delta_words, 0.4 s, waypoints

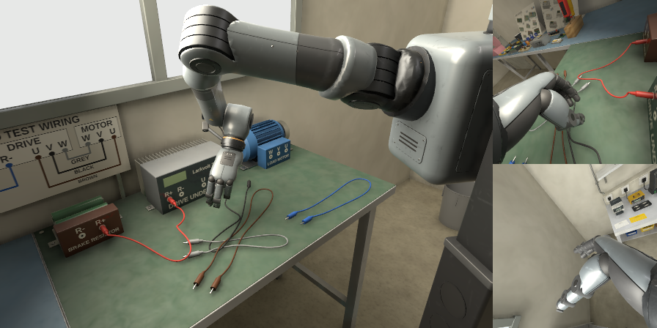R 687 1 1030, -62 39 68, 78 32 54, 96, tips 17 -13 122, 29 106 123, 6 107 125, -18 107 121. L -100 481 744, -20 98 8, 15 -5 99, 26, tips 17 -26 124, 26 -69 125, 6 -68 125, -13 -41 66. Base. Camera 566, -2 46 89, 100 3 0

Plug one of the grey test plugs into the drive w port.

R away 1 L left 35 down 31 near 87 tipnear 1 ccw 17 tipright 7 open 1t500499500i500501499m500501500r500500500 B500500500
